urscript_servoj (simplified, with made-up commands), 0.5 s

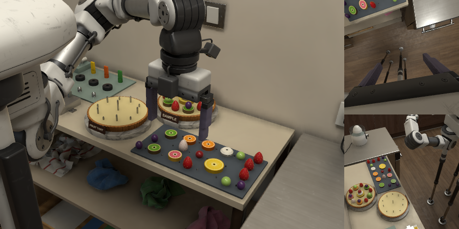R joints -20 111 57 126 53 101 64, 428 -241 322, 0 0 -100, 0 -100 0, 110. Torso joints 676. Base. Camera -118 -597 729, 71 48 -51, 57 -82 3
servoj([-0.3490, 1.9444, 0.9965, 2.2051, 0.9209, 1.7628, 1.1090])
rq_move(0)
set_torso([0.676])
set_base([0.000, 0.000, 0.0000])

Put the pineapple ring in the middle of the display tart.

servoj([-0.3506, 1.9434, 0.9956, 2.2060, 0.9210, 1.7632, 1.1098])
set_base([0.006, -0.040, 0.0391])
